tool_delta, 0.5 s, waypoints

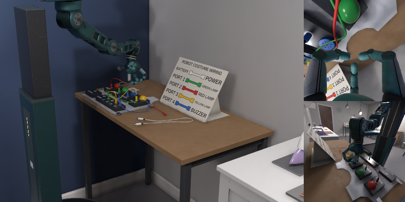R -80 731 2470, 33 93 15, 64 -34 69, 23, tips 0 -20 136, 17 10 136, -17 10 136. Base. Camera 825, 0 33 94, 100 0 0

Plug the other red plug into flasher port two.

R416497511488501461499t500500500i500500500m500500500 B500500500
